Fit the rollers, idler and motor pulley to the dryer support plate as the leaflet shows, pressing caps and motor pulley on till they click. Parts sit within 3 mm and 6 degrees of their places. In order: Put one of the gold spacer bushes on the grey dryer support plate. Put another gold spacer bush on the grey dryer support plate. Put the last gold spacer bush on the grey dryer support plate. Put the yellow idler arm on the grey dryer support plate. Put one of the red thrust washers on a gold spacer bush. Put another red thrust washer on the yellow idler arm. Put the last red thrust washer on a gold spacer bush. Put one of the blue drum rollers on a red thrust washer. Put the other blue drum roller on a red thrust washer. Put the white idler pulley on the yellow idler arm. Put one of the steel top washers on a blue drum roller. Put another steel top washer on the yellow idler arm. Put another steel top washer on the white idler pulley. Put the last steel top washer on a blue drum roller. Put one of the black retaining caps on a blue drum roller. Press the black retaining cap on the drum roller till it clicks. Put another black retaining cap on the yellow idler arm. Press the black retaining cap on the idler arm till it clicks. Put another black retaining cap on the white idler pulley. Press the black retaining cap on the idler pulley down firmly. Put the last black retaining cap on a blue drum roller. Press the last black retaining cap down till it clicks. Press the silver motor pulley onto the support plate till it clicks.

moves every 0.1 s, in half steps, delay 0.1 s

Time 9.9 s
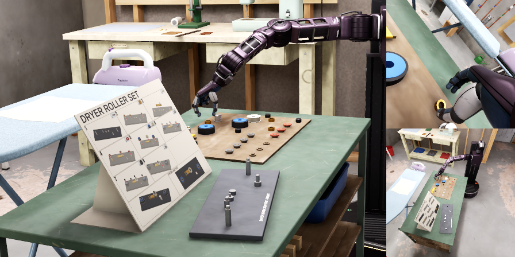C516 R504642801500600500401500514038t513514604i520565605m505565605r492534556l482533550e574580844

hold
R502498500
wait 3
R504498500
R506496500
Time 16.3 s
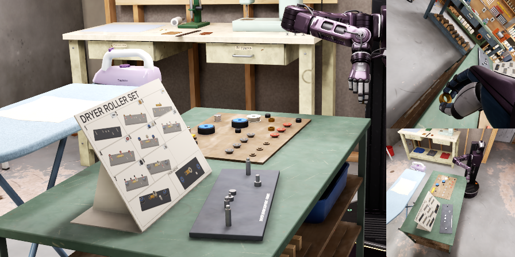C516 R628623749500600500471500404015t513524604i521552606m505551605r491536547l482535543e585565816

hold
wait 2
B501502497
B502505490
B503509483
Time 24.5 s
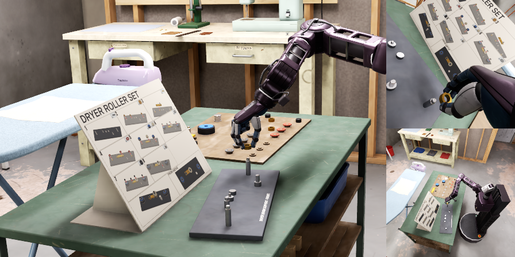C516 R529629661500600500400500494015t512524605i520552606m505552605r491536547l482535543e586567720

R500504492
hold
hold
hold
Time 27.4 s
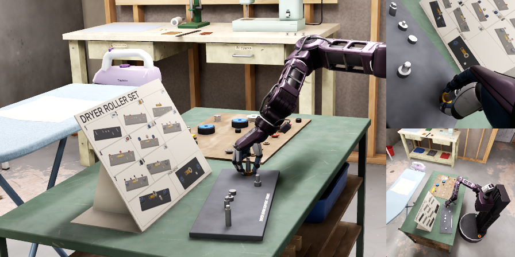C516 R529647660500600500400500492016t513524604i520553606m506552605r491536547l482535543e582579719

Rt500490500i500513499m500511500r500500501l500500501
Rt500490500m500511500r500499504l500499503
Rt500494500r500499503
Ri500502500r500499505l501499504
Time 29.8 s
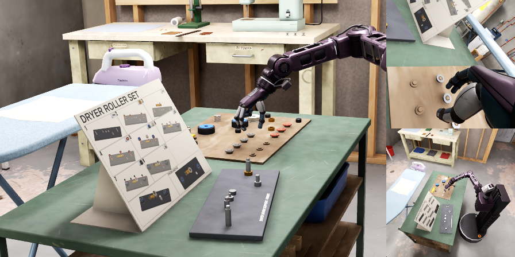C516 R538634726500600499402500478038t513514604i520565605m505564605r492534555l481534549e625576739

R532506602502492500500
R534508602502492500500e508504498
R538510600502492500500e500502500
R542508599502492500500
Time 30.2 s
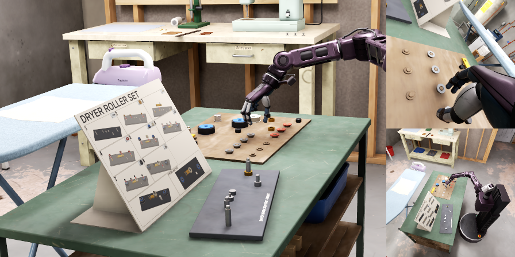C516 R545636748500600499404500472038t513514604i520565605m505564605r492534555l481534549e629578739

R545512589502494498500
R544518575502494500500
R535524554
R524526533
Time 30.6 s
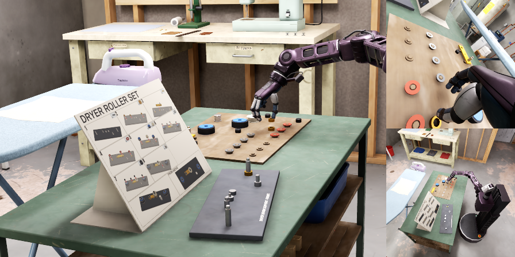C516 R554639767500600499405499468038t513514604i520565605m505564605r492534555l481534549e628580739

R511522515502498498500
R504510504
hold
hold
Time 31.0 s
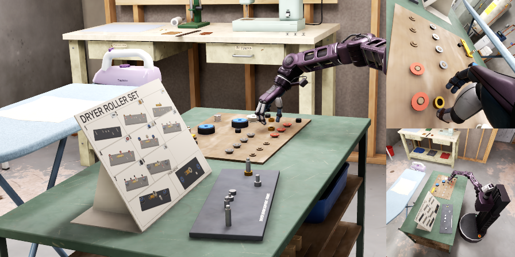C516 R557643772500600500406500466038t513514604i520565605m505564605r492534555l481534549e625582739

hold
R504516496
R506530496
R504530498
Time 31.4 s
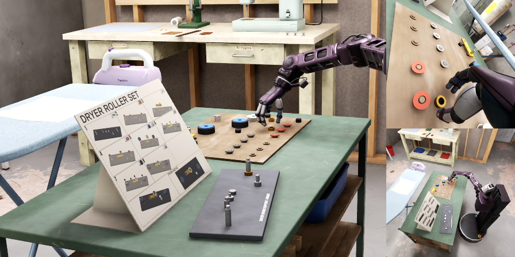C516 R558645772500600500406500466038t513514604i520565605m505564605r492534555l481534549e625582739

R500518498
R500508498
hold
hold
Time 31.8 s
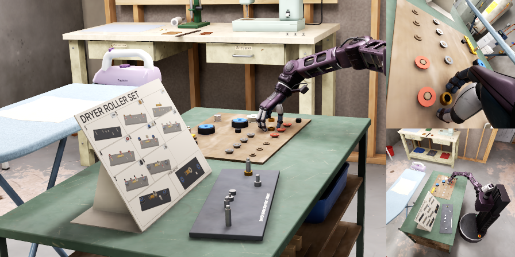C516 R558649772500600500406500466038t513514604i520565605m505564605r492534555l481534549e624584739

hold
Rt500505500i500495500m500495500l501499501
hold
R500498496t500505500i500495500
Rt500504500i500494500m500495500
R500498498t500504500i500494500m500495500
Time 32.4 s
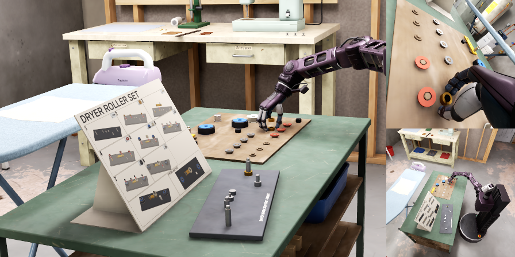C516 R558649772500600500406500466029t513518605i520560605m505560605r492534556l482533550e624584739

Rt500504500i500494500
Rt500504500i500494500m500495500
Rt500505500i500494500m500495500
Ri500494500
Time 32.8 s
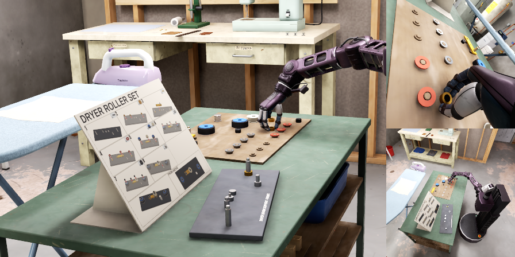C516 R558649772500600500406500466018t513523605i520553606m505554605r492534556l482533550e624584739

Rt499500500i500498500
Rt500506499i499497499m500498499
Rt501512497i498495498m500496498r500500498l500500498
Rt502516495i498493497m500495497
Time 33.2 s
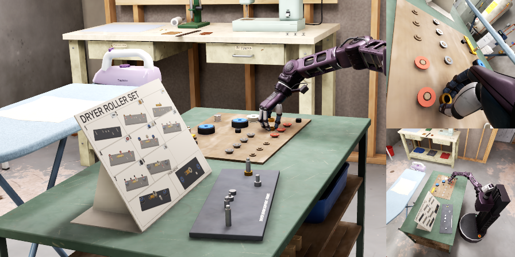C516 R558649772500600500406500466016t512523605i520551606m505552605r492534556l482533550e624584739

Rr500500497l501500498
R498488496t501515495i499491497m500493497l501500498
R498468492t501514496r500500498
R493454474500494500500r500500498l500500498
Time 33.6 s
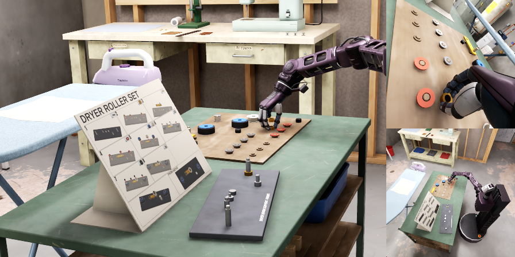C516 R558647772500600500406500466014t513525604i520551605m505552605r492533553l483533547e625584739

R485446451500488500500
R474452426500484500500i498492498r500500498l500500498
R469466406500480500500
R468480392498476500500m500493498r500500498l500501498
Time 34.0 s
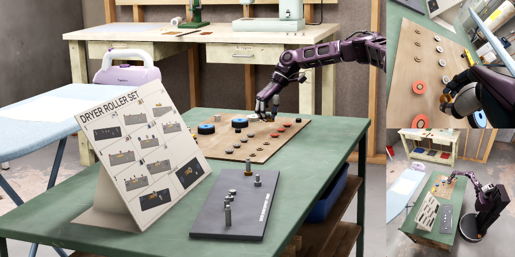C516 R554638760500600501409500458014t513524604i520551606m505552605r492533551l482533545e629580739

R468488390498476500500
R468492390498478500500e484490497
R468492388498480500500t502515496r500501499l500501499e478488497
R470490388500482500500e472486494
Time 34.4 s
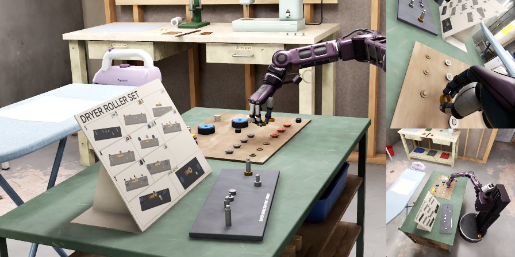C516 R547635738500600500417500444014t513524605i520551606m505552605r492533549l482534544e628579739

R470492388500482500500
R472490390498484500500
R472492388498484500500r500501499
R472492388500486502500
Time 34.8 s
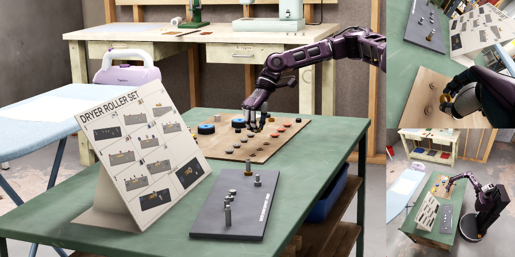C516 R540634715501600500425501434014t513524605i520551606m505552605r492534548l482535543e621577738

R474492388500486502500e449484485
R476490388500488500500e439476478
R476490388500490500500
R476492386498490500500i499492497r499501499
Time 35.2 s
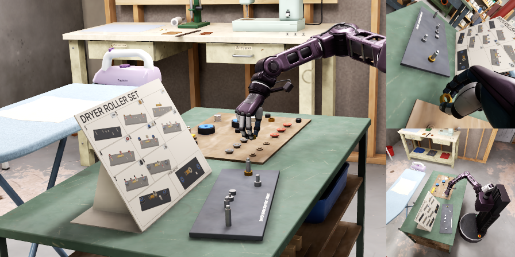C516 R535632692500600501431501427014t513524605i520551606m505552605r492535548l482535543e610573735

R474492386498492500500
R476492388500492500500e430478458
R476490388500494502500e429474450
R478490389500496502500e431476444
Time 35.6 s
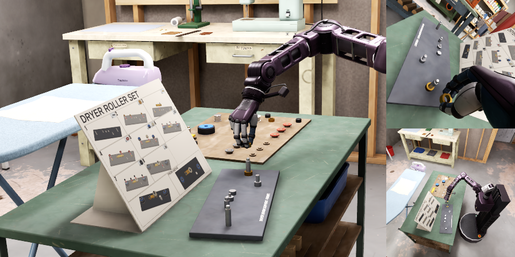C516 R529631669501600500436501423014t513524605i520550606m505552605r491536547l482535543e595569727

R478492389500496500500e432476436
R478494391
R478492387
R478492387
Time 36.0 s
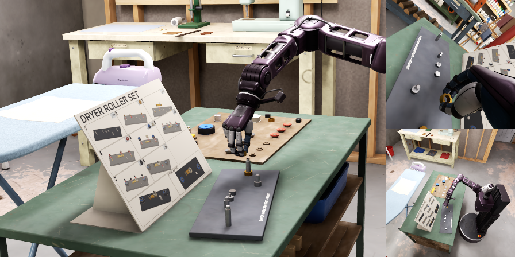C516 R524629646501600501438501422014t513524605i521550606m505552605r491536547l482535543e580564714

R478492389e447484415
R480492387498502502500e453482409
R480492389498504502500
R480492389500506502500
